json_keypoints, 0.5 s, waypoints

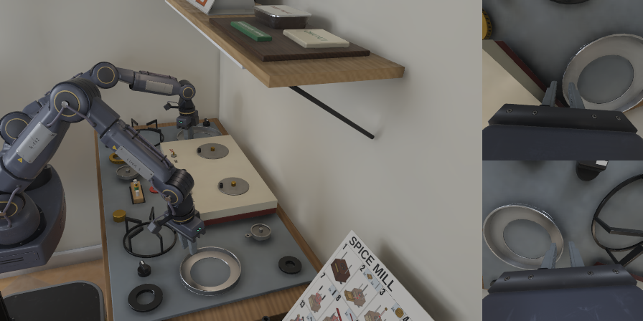R 522 -351 55, 13 8 -99, -50 86 0, 23. L 669 299 55, 4 -3 -100, 64 77 0, 23. Base. Camera 348 -1190 827, 31 81 -50, 94 -33 4
{"right": {"points": [506.0, -361.2, 173.9, 533.0, -370.3, 55.4, 511.2, -332.7, 55.5]}, "left": {"points": [664.7, 302.5, 174.6, 683.1, 314.9, 54.7, 655.8, 282.2, 54.7]}, "base": [0.0, 0.0, 0.000]}

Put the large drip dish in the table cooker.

{"right": {"points": [505.3, -361.4, 174.6, 532.4, -370.4, 56.0, 510.6, -332.8, 56.1]}, "left": {"points": [665.6, 303.3, 168.1, 684.2, 315.7, 48.3, 656.8, 283.0, 48.2]}}
